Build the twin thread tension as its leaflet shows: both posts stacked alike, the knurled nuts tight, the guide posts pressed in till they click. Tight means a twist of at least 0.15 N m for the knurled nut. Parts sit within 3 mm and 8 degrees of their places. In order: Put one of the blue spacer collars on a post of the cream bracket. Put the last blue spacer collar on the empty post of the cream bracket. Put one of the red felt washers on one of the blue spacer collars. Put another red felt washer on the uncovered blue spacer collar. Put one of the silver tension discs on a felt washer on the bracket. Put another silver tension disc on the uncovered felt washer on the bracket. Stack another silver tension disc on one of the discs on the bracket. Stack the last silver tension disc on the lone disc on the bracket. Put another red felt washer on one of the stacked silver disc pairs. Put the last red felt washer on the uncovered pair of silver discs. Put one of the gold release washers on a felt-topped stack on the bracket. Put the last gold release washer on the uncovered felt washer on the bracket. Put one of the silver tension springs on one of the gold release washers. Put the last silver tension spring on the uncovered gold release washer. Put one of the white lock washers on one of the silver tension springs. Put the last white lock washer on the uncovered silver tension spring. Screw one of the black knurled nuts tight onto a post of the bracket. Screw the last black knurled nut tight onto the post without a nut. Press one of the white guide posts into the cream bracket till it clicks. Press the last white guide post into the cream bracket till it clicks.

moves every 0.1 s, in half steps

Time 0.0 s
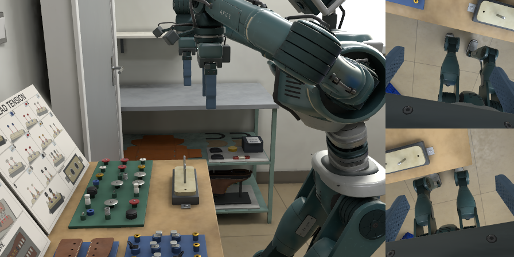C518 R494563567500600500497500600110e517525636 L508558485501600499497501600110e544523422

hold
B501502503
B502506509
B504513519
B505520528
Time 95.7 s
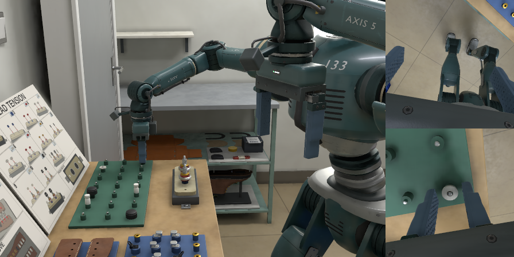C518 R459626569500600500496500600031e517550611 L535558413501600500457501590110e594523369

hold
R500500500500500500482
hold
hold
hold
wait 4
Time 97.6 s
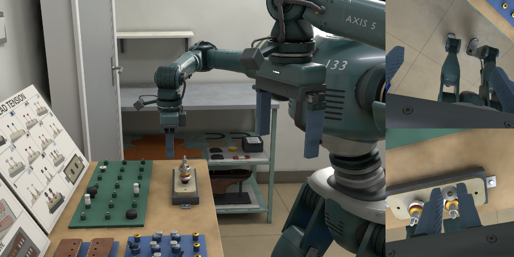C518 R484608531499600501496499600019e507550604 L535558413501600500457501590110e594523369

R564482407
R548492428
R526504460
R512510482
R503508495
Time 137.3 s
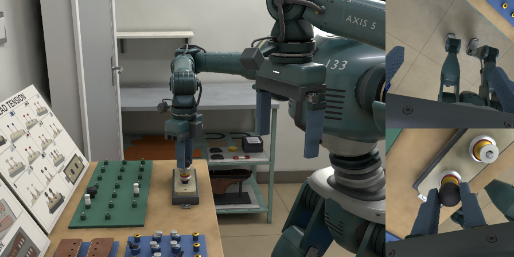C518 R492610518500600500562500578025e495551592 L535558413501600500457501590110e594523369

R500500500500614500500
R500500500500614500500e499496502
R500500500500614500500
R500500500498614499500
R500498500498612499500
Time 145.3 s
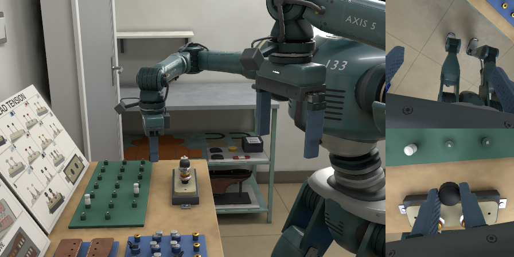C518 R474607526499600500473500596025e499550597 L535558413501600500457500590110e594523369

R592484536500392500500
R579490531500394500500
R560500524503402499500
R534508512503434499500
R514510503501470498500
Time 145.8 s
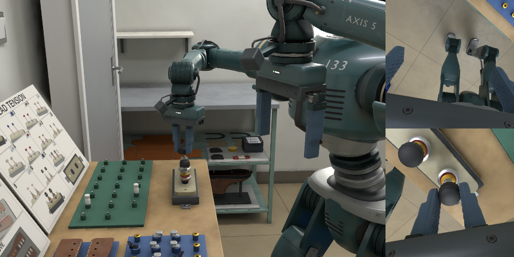C518 R492606533499600500410499543025e509549606 L535558413501600500457500590110e594523369

R504508502501490498500
hold
hold
hold
R498502499
R500504500
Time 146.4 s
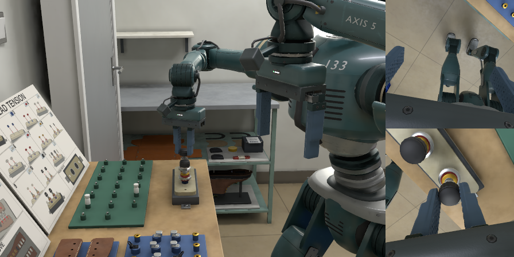C518 R492607533500600501408500539025e509549606 L535558413501600500457501590110e594523369

R500508500
R500508500497508501500
R500506500497550501500
R500502500500596500500
R500502500501620498500
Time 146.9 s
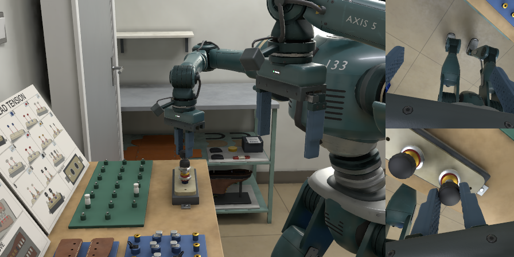C518 R492608533500600500434500575025e509550606 L535558413501600500457501590110e594523369

R500502500498624499500
R500502500500624500500
R500502500498626499500
R500502500498626499500e499496502
R500502500498626499500
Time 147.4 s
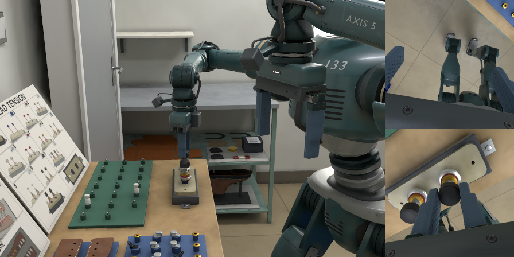C518 R492608533500600500539500592025e509550606 L535558413501600500457501590110e594523369

R500502500498626499500
R500502500498624499500
R500502500500624500500
R500502500500624500500
R498502499498624499500
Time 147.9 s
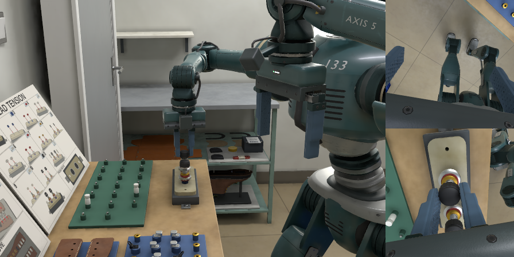C518 R492608533500600500600500505025e509550606 L535558413501600500457501590110e594523369

R498502499498624499500e497496501
R498502499500624500500
R498502499500624500500
R498502499498626499500
R498502499498626499500
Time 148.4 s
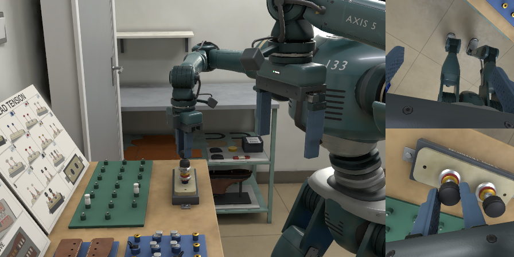C518 R492608533500600500548500412025e509550606 L535558413501600500457501590110e594523369

R498502499498624499500
R498502499498626499500
R498502499498626499500
R498502499500624500500e499496502
R498502499500626500500
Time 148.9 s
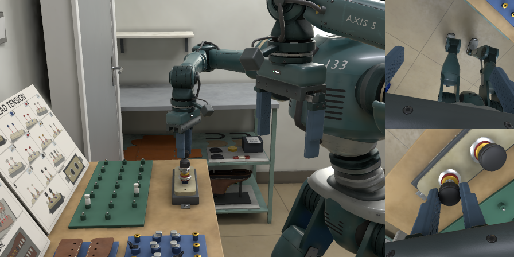C518 R492608533500600500442500419025e509550606 L535558413501600500457501590110e594523369

R500502500500626500500
R500502500500624500500
R500502500500616500500
R500502500500576500500
hold
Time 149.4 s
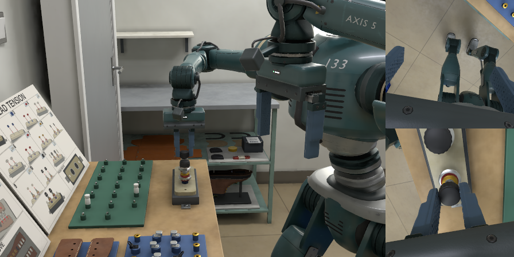C518 R492608533500600500400500494025e509550606 L535558413501600500457501590110e594523369

R500502500500504500500
hold
R500502500500500500515
R500502500500500500507
hold
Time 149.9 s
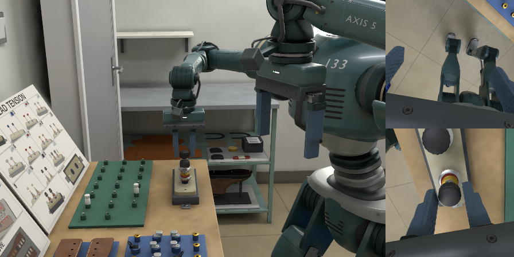C518 R492609533500600500400500495032e509550606 L535558413501600500457501590110e594523369

hold
R500500500500490500500
R500498500500448500500
R500498500499404502500
R500500500499382502500
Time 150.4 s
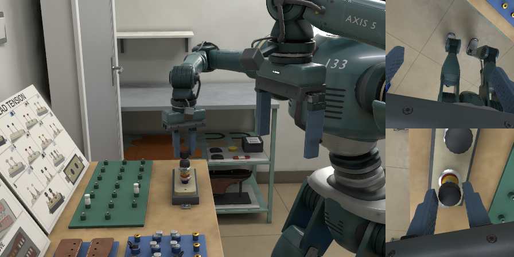C518 R492608533500600500413500451032e509550606 L535558413501600500457501590110e594523369

R500500500500376500500
R500500500500376500500e496494498
R500500500500374500500
R500500500499374502500
R500500500502376501500
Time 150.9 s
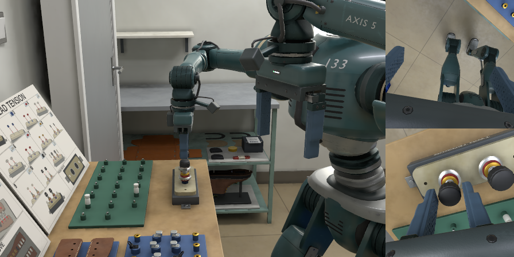C518 R492609533500600500506500400032e509550606 L535558413501600500457501590110e594523369

R500500500502374501500
R500500500500376500500
R500500500500376500500
R500500500500376500500
R500500500500374500500
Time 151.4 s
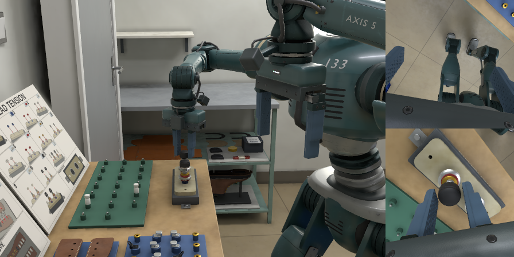C518 R492609533500600500593500462032e509550606 L535558413501600500457501590110e594523369

R500500500500376500500
R499500502499376502500e499494502
R500500500499376502500
R500498500500374500500
R500500500500374500500
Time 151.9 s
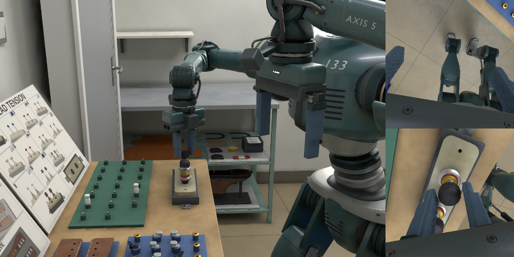C518 R492608533500600500574500568032e509550606 L535558413501600500457501590110e594523369

R498500499500376500500
R500500500502376501500
R500500500502376501500
R500500500500376500500
R500500500500374500500
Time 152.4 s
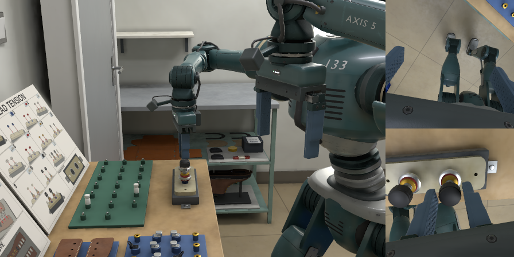C518 R492608533500600500471500596032e509550606 L535558413501600500457501590110e594523369

R500500500500376500500e497494501
R500500500502376501500
R498500499500382500487
R500502500500424500500
R500500500500470500500
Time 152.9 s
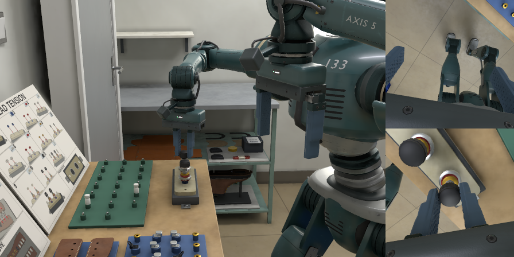C518 R492608533500600500407500538025e509550606 L535558413501600500457501590110e594523369

hold
R499500502500508500500
R499500502500550500493
R499500502500596500500
R499500502500622500500
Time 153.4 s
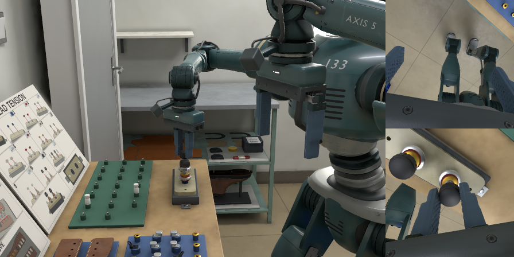C518 R492608533500600500433500574025e509550606 L535558413501600500457500590110e594523369

R501500503500624500500
R502500501500624500500
R502500501500624500500
R502500501498624499500e497494501
R502500501498626499500
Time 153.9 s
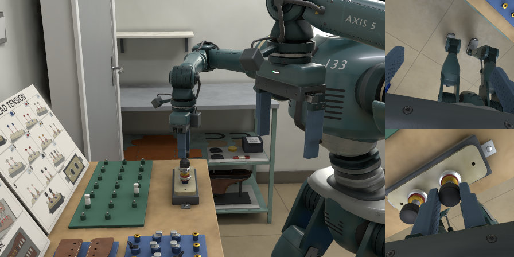C518 R492609533500600500538500593025e509550606 L535558413501600500457501590110e594523369

R500500500498626499500
R501500498498626499500
R501500498498624499500
R501500498498622499500
R501500498498626499500
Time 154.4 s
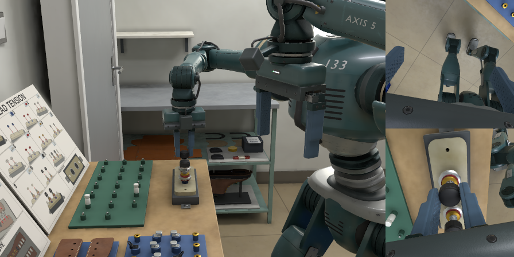C518 R492609533500600500600500506025e509550606 L535558413501600500457501590110e594523369

R501500498498624499500
R499500497498624499500
R499500497498626499500
R499500497498626499500e497496501
R498500499498624499500
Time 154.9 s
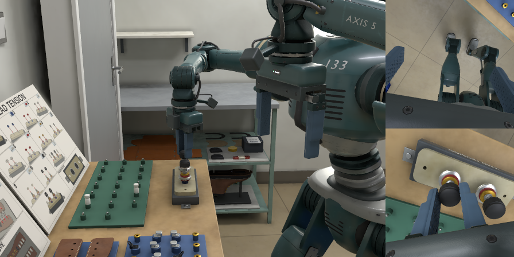C518 R492609533500600500549500413025e509550606 L535558413501600500457501590110e594523369

R498500499498626499500
R498500499500626500500
R498500499500626500500
R498500499500624500500
R497500501500626500500
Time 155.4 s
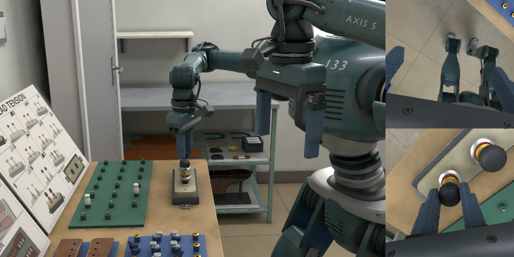C518 R492609533500600500442500418025e509550606 L535558413501600500457501590110e594523369

R497500501500624500504e499494502
R497500501500626500500
R497500501500616500514
R499500502500576500507
hold
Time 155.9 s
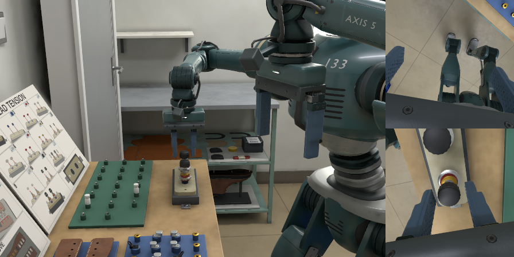C518 R492609533500600500400500494034e509550606 L535558413501600500457501590110e594523369

hold
R500500500500500500500
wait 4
R500500500500450500500
R500500500500400500500
R500500500500378500500
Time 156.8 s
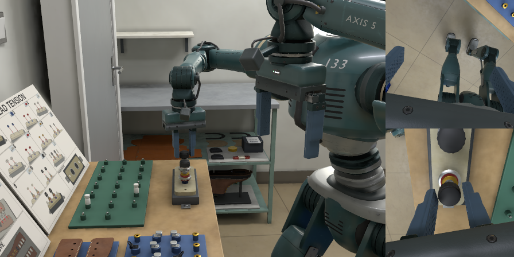C518 R492609533500600500408500461032e509550606 L535558413501600500457501590110e594523369

R500500500500376500500
R500500500500374500500
R500500500500374500500
R500500500499374502500
R500500500499376502500e499494502
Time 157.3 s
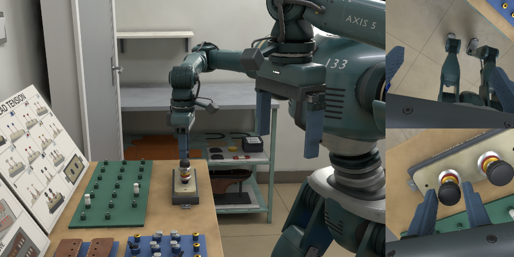C518 R492609533500600500495500400032e509550606 L535558413501600500457501590110e594523369

R500500500502376501500
R500500500502376501500
R500500500500376500500
R500500500500376500500
R500500500500374500500
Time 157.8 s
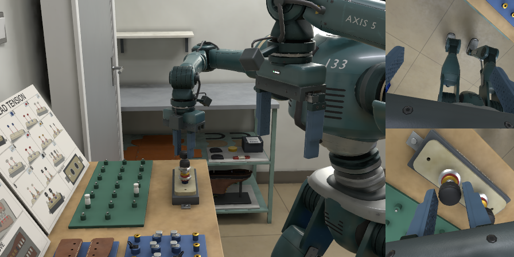C518 R492609533500600500588500452032e509550606 L535558413501600500457501590110e594523369

R500500500500374500500
R500500500500374500500
R500500500500374500500
R500500500500374500500
R500500500500376500500e502492501 Le502500501
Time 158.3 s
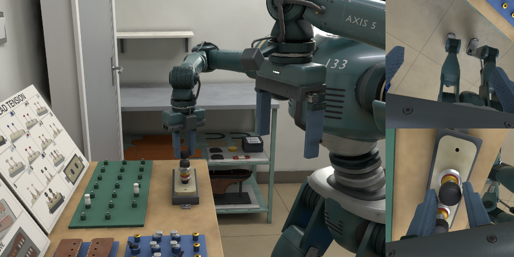C518 R492609533500600500581500558032e509550606 L535558413501600500457501590110e594523369

R500500500500376500500
R500498500499378502500
R500500500500374500500
R500500500500374500500
R500502500502374501500
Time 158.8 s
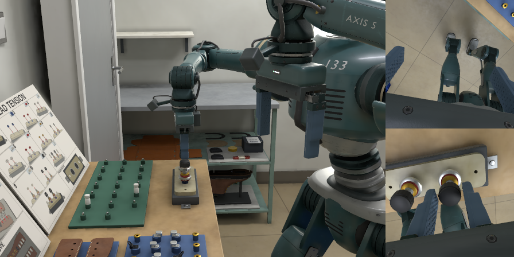C518 R492609533500600500482500598032e509550606 L535558413501600500457501590110e594523369

R500500500502376501500
R500500500500374500500
R500500500500384500487
R500500500500424500500
hold
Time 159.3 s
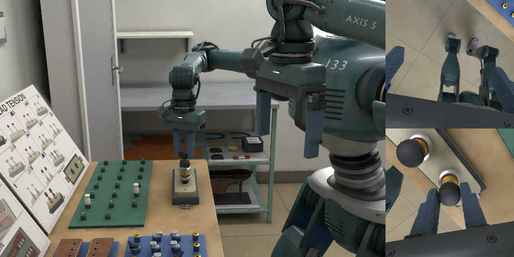C518 R492609533500600500408500540026e509550606 L535558413501600500457501590110e594523369

R500500500500496500500
R500500500500508500500
R500500500500550500492
R500500500500596500500
R500500500500620500500e497494501
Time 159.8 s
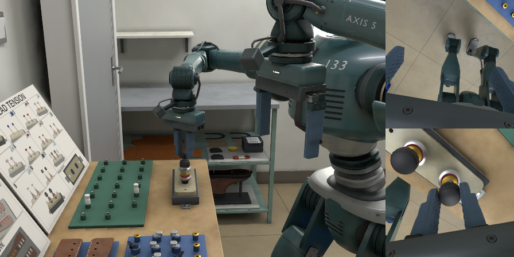C518 R492609533500600500425500566025e509550606 L535558413501600500457501590110e594523369

R500500500500624500500
R500500500500626500500
R500500500500624500500
R500500500498626499500
R500500500498626499500
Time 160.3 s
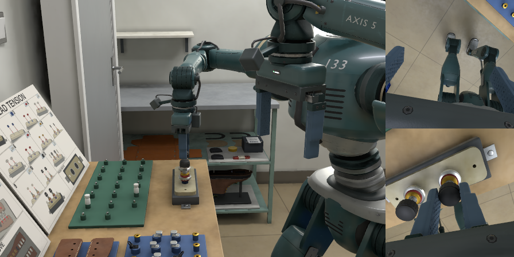C518 R492609533500600500528500596025e509550606 L535558413501600500457501590110e594523369

R500500500498624499500
R500500500500624500500
R500500500500624500500
R500500500500626500500
R500500500500624500500e502494501 Le499500502
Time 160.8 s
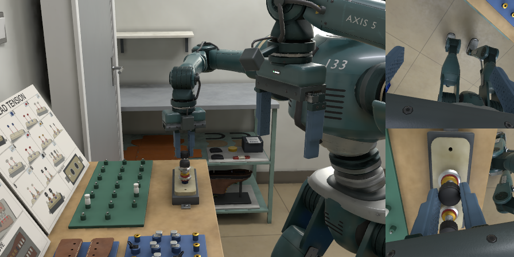C518 R492609533500600500599500517025e509551606 L535558413501600500457501590110e594523369

R500500500498624499500
R500500500498626499500
R500500500500624500500
R500500500500626500500
R500500500500626500500
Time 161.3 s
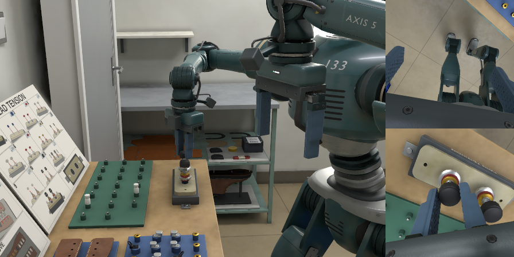C518 R492609533500600500558500418025e509550606 L535558413501600500457501590110e594523369

R500500500500624500500
R500500500498622499500
R500500500498624499500
R500500500498624499500e499494502
R500500500498626499500
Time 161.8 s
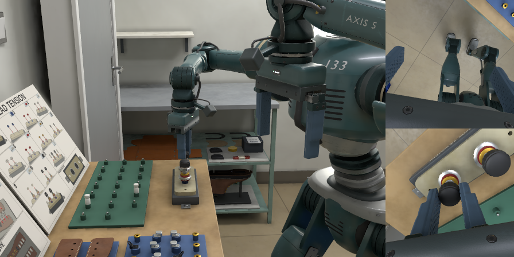C518 R492609533500600500452500412025e509550606 L535558413501600500457501590110e594523369

R498500499498626499500
R500500500498626499500
R500500500500616500515
R500500500500576500506
hold
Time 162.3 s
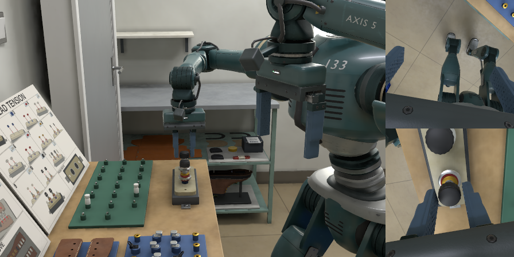C518 R492609533500600500400500492031e509550606 L535558413501600500457501590110e594523369

R500500500
hold
R500500500500500500500
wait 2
R500500500500450500500
R500500500500400500500
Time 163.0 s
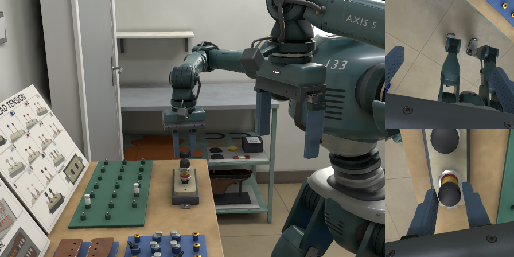C518 R492609533500600500404500471031e509550606 L535558413501600500457501590110e594523369

R500500500500378500500
R500500500500376500500
R500500500500376500500e497494501
R500500500500376500500
R498500499499374502500
